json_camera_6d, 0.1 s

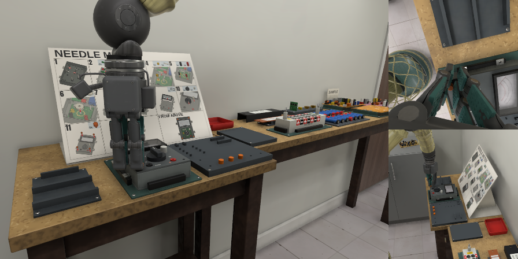R -119 51 451, -2 97 26, -5 -26 97, 10. Camera 219, 2 -97 -26
{"arm": {"position": [-0.119, 0.051, 0.451], "rotation": [-0.999, -0.008, -0.053, -0.049, -0.257, 0.965], "gripper": 0.010}}

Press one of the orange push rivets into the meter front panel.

{"arm": {"position": [-0.119, 0.051, 0.452], "rotation": [-0.999, -0.008, -0.053, -0.049, -0.257, 0.965], "gripper": 0.000}}
